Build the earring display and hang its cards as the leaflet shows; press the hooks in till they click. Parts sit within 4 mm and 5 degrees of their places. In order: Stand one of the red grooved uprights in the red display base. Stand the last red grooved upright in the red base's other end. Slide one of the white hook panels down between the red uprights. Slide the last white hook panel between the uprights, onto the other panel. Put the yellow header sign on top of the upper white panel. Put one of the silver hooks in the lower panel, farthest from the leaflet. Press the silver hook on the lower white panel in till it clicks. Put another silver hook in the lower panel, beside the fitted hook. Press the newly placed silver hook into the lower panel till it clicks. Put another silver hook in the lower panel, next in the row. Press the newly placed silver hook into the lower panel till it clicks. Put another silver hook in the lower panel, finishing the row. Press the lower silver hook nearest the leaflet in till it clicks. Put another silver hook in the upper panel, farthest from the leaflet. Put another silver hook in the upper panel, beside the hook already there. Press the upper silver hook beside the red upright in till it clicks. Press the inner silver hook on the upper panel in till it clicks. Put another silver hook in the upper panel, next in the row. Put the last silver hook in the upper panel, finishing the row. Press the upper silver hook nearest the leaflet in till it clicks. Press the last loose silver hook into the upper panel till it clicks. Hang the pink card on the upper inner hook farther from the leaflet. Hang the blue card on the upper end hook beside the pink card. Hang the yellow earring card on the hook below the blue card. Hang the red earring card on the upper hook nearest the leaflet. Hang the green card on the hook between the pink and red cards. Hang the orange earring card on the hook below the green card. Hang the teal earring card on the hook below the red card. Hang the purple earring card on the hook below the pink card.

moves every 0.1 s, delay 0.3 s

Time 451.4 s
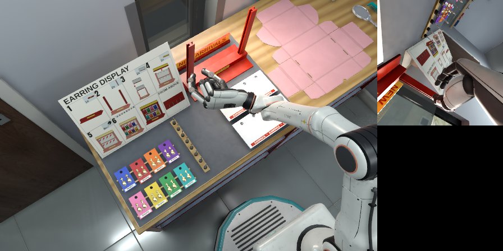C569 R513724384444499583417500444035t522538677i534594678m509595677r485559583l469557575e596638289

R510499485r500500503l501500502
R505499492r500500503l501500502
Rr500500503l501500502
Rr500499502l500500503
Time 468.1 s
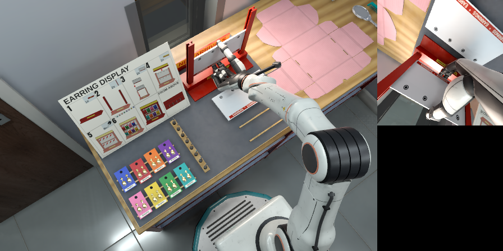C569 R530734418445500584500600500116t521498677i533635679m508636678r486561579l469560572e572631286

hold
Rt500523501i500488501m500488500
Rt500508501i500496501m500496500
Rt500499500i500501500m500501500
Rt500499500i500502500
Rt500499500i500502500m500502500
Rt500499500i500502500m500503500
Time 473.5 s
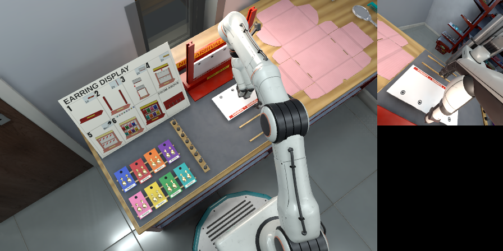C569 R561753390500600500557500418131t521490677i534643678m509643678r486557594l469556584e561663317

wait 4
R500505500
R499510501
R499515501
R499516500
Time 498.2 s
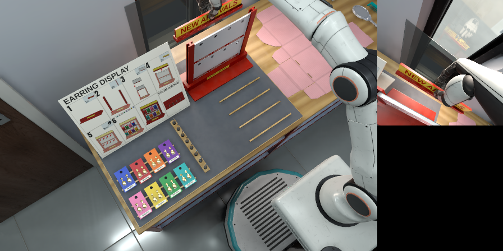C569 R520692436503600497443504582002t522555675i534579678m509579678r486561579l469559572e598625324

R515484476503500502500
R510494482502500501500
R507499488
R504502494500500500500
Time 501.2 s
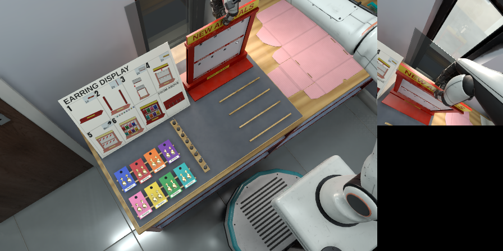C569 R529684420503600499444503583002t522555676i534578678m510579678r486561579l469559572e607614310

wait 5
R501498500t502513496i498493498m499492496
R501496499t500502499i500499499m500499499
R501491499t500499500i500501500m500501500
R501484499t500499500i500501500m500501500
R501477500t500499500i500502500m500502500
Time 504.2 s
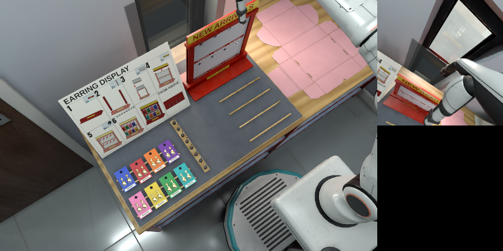C569 R527665418503600498444503583136t522484675i534649677m509649678r486557594l469556584e604614308

B500558500
B500562500
B500564500
R500499499 B500563500
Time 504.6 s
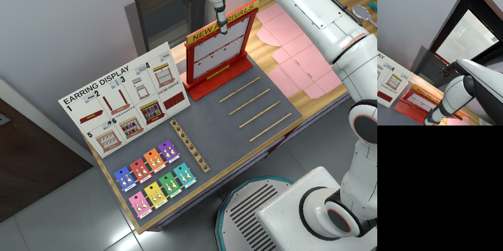C569 R509665405503600499444503583136t522484675i534647677m509649678r486557594l469556584e586614296

B500560500
B500555500
B500547500
B500538500
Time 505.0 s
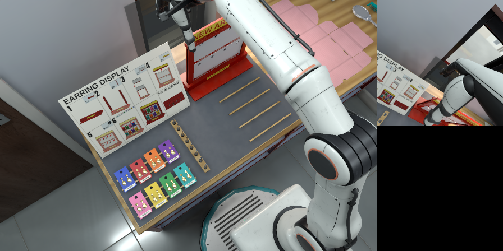C569 R485665390503600499444503583136t522484675i534647677m509649678r486557594l469556584e563614281

B500527500
B500515500
hold
hold
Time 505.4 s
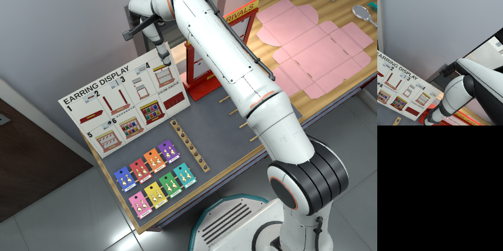C569 R471665380504600499444503583136t522484675i534647677m509649678r486557594l469556584e549614271

hold
hold
hold
hold
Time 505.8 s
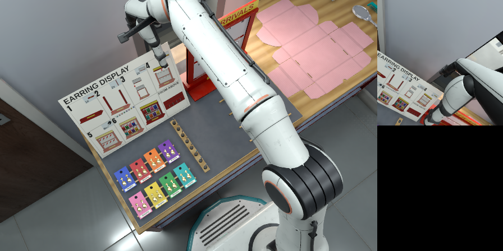C569 R471665380503600499444503583136t522484675i534647677m509649678r486557594l469556584e548614270

hold
hold
hold
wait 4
Ri500501499
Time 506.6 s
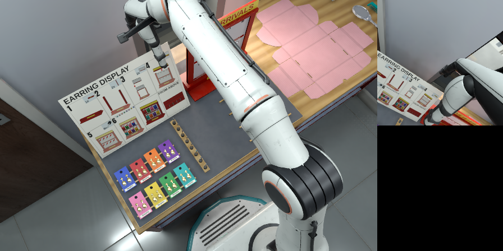C569 R470665379503600499444503583136t522484675i534647677m509649678r486557594l469556584e548614270

Ri497501499m498483501
Ri493502499m497444484
Ri490505498m499421451
Ri491505498m501435432
Rm503470446
hold
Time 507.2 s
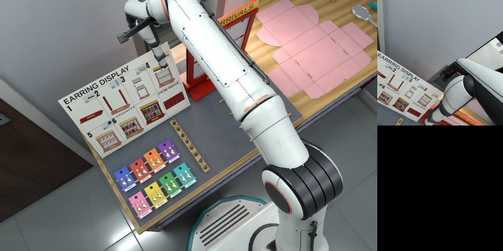C569 R470665379503600499444503583114t522484675i527647677m506592661r486557594l469556584e548614270

Rm500499492
hold
hold
hold
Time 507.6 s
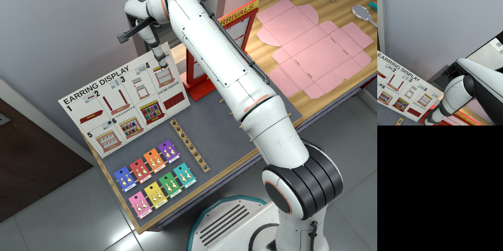C569 R470665379503600499444503583098t522484675i521646677m509562606r486557594l469556584e548614270

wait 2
R504504495500503500500t500510501i500495501
R507510490500506500500t500515501i500489501
R512517481501510500500t500516501i500489500
R517524475501514500500t500513500i500492499
R520530470501517500500t500514500i500492499
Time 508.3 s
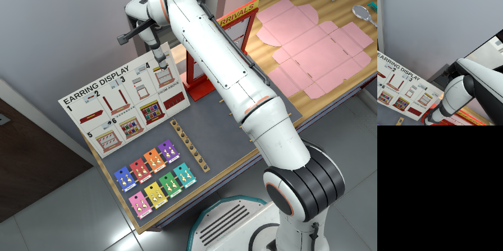C569 R472668378503600498448503585086t522493676i521639679m508562606r486557594l469556584e549613268

R522532469501519499500t500514500i500488500
R522533467501519499500t500514500i500488500
R522534467501519499500t500511497i500488500
R523534467501519499500t500509493i500488494
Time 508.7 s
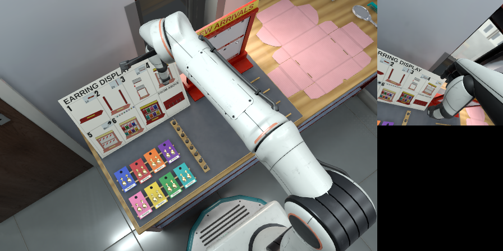C569 R480680366502600499470501596062t522511676i522626678m508562606r486557594l469556584e556608255

R523535466501520499500t500509486i500488488
R523535466501521499500t500508485i501488481
R523535466500521498500t500503492i502489484
R524536466500520498500t502506491i502492491
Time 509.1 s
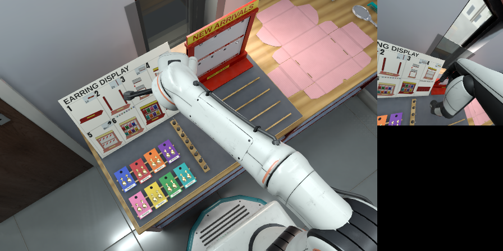C569 R489696352501600501500499600039t522525669i522609672m508562606r486557594l469556584e562606245

R524537466500520499500t502507494i501497497
R524538466500521499500t501505495i500498500
R523538467500521499500
R522538467500521499500i500499500
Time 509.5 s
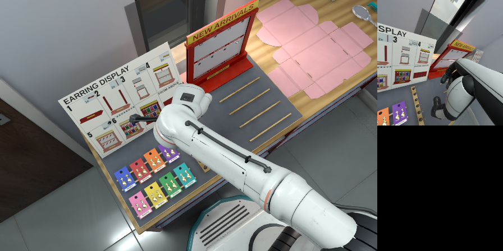C569 R499712337502600502530497595025t524533656i524598657m508562606r486557594l469556584e564605242

R522538467500521499500t500501500
R522538468500521499500i500499500
R521537471500520499500t500502500
R517533476499517499500
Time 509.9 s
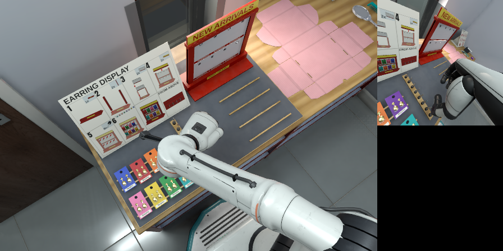C569 R509728323502600504559496581023t524535655i524597657m508561606r486557594l469556584e561605243

R513528481499514499500
R509522487499511499500
R506516492499507500500
R504510495499504500500
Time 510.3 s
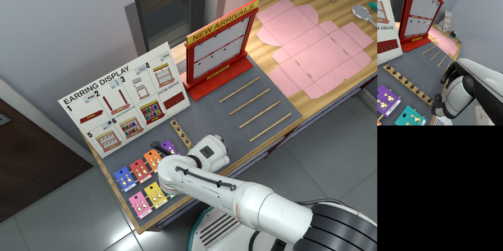C569 R516743312504600504578495563021t524536655i524597657m508561606r486557594l469556584e553607247

R503505498500502500500
R501502499500501500500
hold
hold
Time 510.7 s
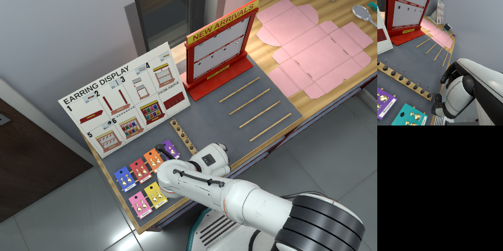C569 R518748310504600503582495557021t524537655i524597657m508561606r486557594l469556584e549608249

hold
hold
R501500501
hold
R501500501
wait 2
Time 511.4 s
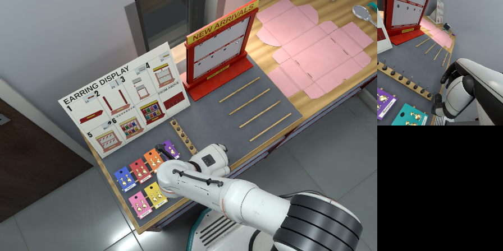C569 R518749310504600503582495557021t524537655i524597657m508561606r486557594l469556584e548608250

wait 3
R501505500t501504500i501494500
R501512500
R501520500i501494500
R500525499t500503500i500494500
R501527499i500494500
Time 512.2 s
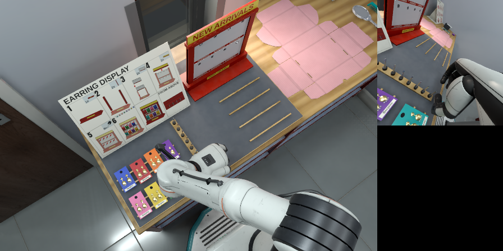C569 R518751310504600503582495557018t524538655i524594657m508561606r486557594l469556584e546609251

R501525500t500502500i501494500
R501519500t500503500i501494499
R501512500t500504500i501494499
R501506500t500504500i500494500
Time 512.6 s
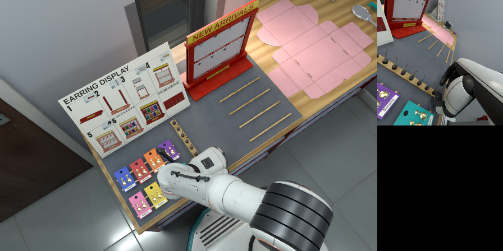C569 R518762310505600503582494557011t524542655i525588657m508561605r486557594l469556584e537613257

Rt500504500i500495500
Rt500504500i500495500
Rt500504499i501494499
Rt500503498i501496497m500501500
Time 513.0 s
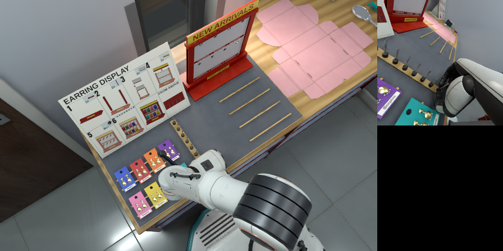C569 R518767310504600503582495556004t524546655i526581657m508561605r486557594l469556584e534615258

Rt501510495i502489493m500500497r500501496l501500497
Rt502518491i503483489m500500495r500500496
Rt503520490i504482489r500500496l501501496
Rt503520491i503481489m500500495r500500496l501501496
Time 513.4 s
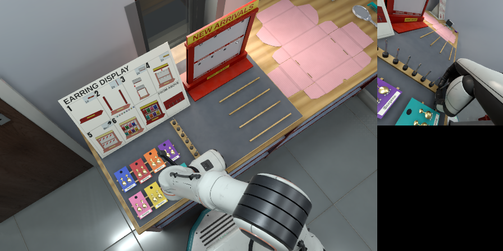C569 R518767310504600503582495557001t524548655i526579657m509562605r486557594l469556584e535615258

Rt504520491i500481489m501500496r500500496
Rm500500496r500500496l500501497
R501498500m500500496r499501496l500501497
R501494500m500500496r499501496l500501497
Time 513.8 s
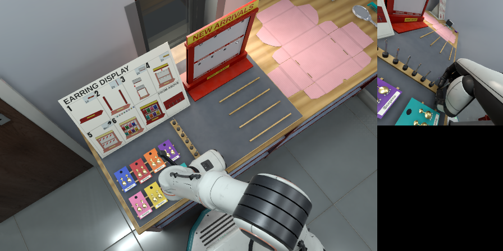C569 R518767310504600503582495557000t524549654i526578656m509561599r486557588l470557579e535615258

R503485501501502503500m500500496r500501496l500501497
R505476503502505506500m500501496r500501496l500501497
R509466508502508510500
R513460514502510514500
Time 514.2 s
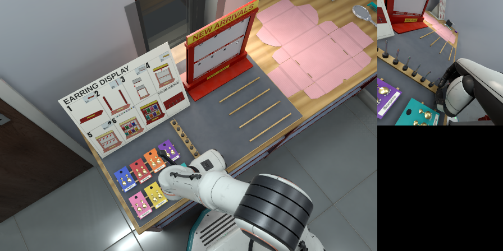C569 R518765310504600503582495556000t524549654i526577657m509562594r486558583l470558575e538613257

R519460521503512517500m500502498r499502499l500500499
R523464528504513518500
R524469534504513518500
R524474539504513517500
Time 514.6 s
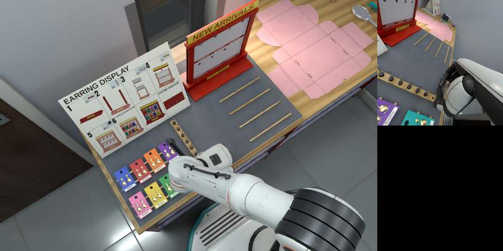C569 R521750315487599507589509545000t524549654i526577657m509563590r486559580l469559573e559606246

R524480542504514517500
R524484544504514518500
R523488545504514518500
R522491546504513517500
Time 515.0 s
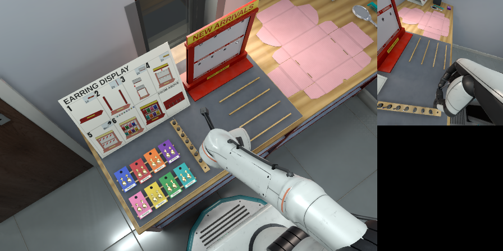C569 R530737331462591517590532529000t524549654i526577657m509564589r485560580l469559572e569605238

R521494547504514517500
R519496547504514517500
R518498547504513517500t505521490r500501499
R517500547504513517500
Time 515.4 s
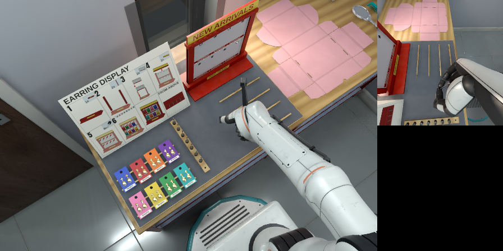C569 R539731352443576530582556513000t524549654i526577657m509564589r485560580l469559572e568605243

R515502547504513517500
R513504546504513517500
R511505545504513517500
R509506546504513517500
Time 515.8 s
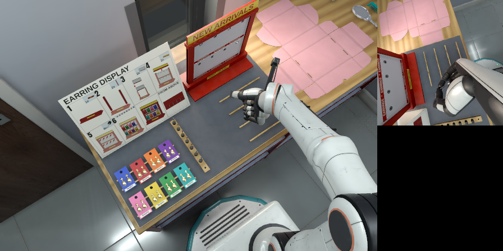C569 R546729374433558546566575502000t525549654i526578657m509564589r486561579l469559572e569607258

R508507549504513518500
R506509549504514519500
R503509547504513518500
R501509544504512517500
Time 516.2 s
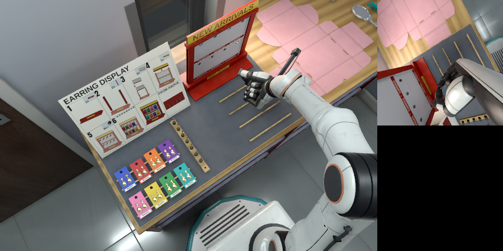C569 R551729395431537562544590495000t525549654i526578657m509564589r486561579l469559572e573614275

R498508539503511515500
R495507531502509512500
R493505523502507509500
R493504516502505507500
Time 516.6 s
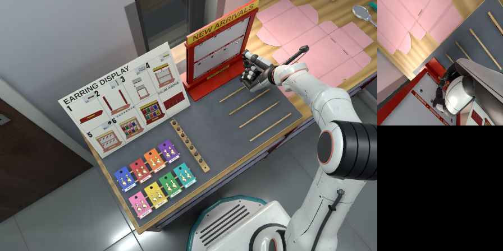C569 R553731417437516576518598494000t526549654i526578657m509564589r486561579l469559572e576623290

R493503509501503505500
R494502505
R495501501500501501500
hold
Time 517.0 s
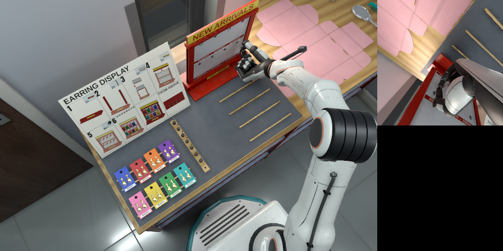C569 R552732428443506582505600496000t526549654i526578657m509564589r486561579l469559572e575628296

hold
hold
hold
hold
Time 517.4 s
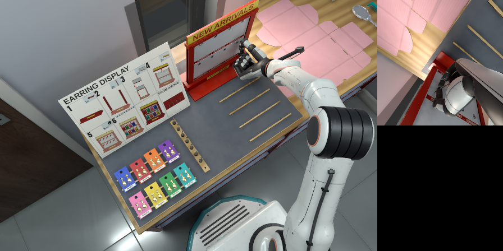C569 R551733429444505583503600496000t525549654i526578657m509564589r486561579l469559572e575628297

R499499498
hold
hold
R500499498
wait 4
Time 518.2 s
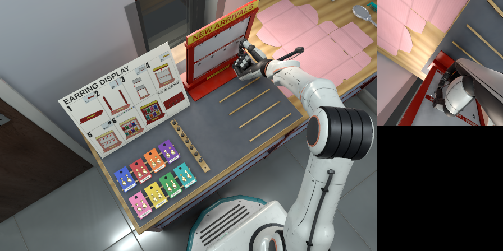C569 R550733428444505583503600496000t526549654i526578657m509564589r486561579l469559572e575628297

hold
R498498501
R496497503
R495497504
R495497504500500499500
R495498504
R496499504
